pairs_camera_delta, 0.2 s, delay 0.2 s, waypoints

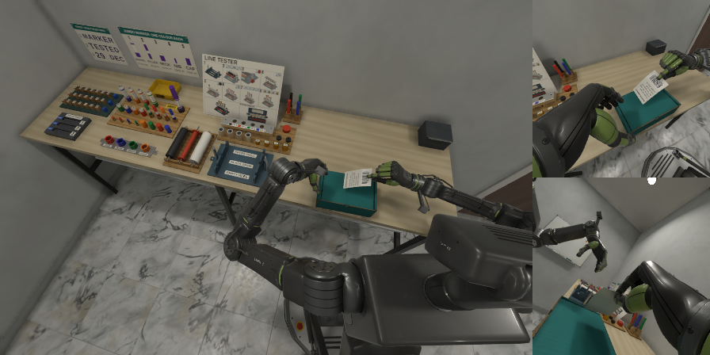R 402 -3 913, -85 1 53, -45 -55 -70, 0, tips 15 40 124, 17 51 125, 6 45 63, -10 42 56, -22 42 51. L 199 13 859, 50 59 63, -36 80 -47, 67, tips 14 -6 125, 21 -88 126, 4 -88 126, -13 -89 122, -27 -91 109. Base. Camera 1783, -2 -49 -87

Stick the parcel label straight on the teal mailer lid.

R: position x=-19 y=+8 z=-2 rotation rx=+0.3 ry=-3.0 rz=-2.4 thumb thumb_x=+1 thumb_y=+8 thumb_z=-2 index index_x=+1 index_y=-11 index_z=-4 middle middle_x=+0 middle_y=-1 middle_z=+1 ring ring_x=+0 ring_y=-1 ring_z=+1 little little_x=+1 little_y=-1 little_z=+0 | L: position x=+0 y=+1 z=+0 rotation rx=+0.4 ry=-0.4 rz=-0.6 grip=+1 thumb thumb_x=+0 thumb_y=+0 thumb_z=+0 index index_x=+0 index_y=+0 index_z=+0 middle middle_x=+0 middle_y=+1 middle_z=+0 ring ring_x=+0 ring_y=+1 ring_z=+0 little little_x=+0 little_y=+0 little_z=+0 | base forward=+0 left=+0 turn_left=+0.0
